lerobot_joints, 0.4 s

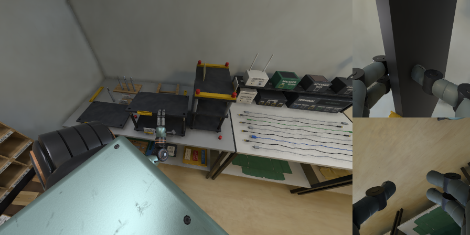R joints -40 12 130 0 -85 -70, 227 -301 812, 9 -15 -98, 21 97 -12, 36, tips 0 -27 145, 12 26 147, -12 26 147. L joints -25 9 100 -124 -55 128, 426 424 1009, 71 59 38, 27 27 -92, 5, tips 0 8 140, 12 -14 146, -12 -14 146. Torso joints 785. Base. Head 40 50. Camera 110 51 1542, 49 41 -77, 64 -77 0
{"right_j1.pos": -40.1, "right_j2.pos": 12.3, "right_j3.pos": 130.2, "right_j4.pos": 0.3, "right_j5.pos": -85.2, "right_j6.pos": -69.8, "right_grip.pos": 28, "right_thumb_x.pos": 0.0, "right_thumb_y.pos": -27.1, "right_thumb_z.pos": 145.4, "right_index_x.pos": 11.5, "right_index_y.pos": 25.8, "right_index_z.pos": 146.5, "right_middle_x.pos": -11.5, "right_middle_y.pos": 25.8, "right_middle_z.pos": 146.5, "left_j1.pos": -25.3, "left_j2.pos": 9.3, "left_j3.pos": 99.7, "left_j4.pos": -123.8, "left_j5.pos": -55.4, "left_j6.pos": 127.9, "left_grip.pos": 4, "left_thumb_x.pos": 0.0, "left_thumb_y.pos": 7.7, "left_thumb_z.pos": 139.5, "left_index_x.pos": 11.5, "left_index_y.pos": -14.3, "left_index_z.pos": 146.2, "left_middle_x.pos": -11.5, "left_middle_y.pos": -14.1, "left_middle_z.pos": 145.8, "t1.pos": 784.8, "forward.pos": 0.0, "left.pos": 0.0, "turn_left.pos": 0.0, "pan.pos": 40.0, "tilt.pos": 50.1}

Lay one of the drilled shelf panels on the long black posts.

{"right_j1.pos": -40.2, "right_j2.pos": 12.4, "right_j3.pos": 130.2, "right_j4.pos": 0.3, "right_j5.pos": -85.1, "right_j6.pos": -69.8, "right_grip.pos": 29, "right_thumb_x.pos": 0.0, "right_thumb_y.pos": -27.4, "right_thumb_z.pos": 145.5, "right_index_x.pos": 11.5, "right_index_y.pos": 26.3, "right_index_z.pos": 146.6, "right_middle_x.pos": -11.5, "right_middle_y.pos": 26.3, "right_middle_z.pos": 146.6, "left_j1.pos": -27.2, "left_j2.pos": 8.4, "left_j3.pos": 103.3, "left_j4.pos": -115.3, "left_j5.pos": -50.5, "left_j6.pos": 121.0, "left_grip.pos": 0, "left_thumb_x.pos": 0.0, "left_thumb_y.pos": -10.3, "left_thumb_z.pos": 132.5, "left_index_x.pos": 11.5, "left_index_y.pos": 18.5, "left_index_z.pos": 123.3, "left_middle_x.pos": -11.5, "left_middle_y.pos": 17.9, "left_middle_z.pos": 122.8, "t1.pos": 785.0, "forward.pos": 0.1, "left.pos": 0.2, "turn_left.pos": 0.0, "pan.pos": 39.9, "tilt.pos": 50.1}
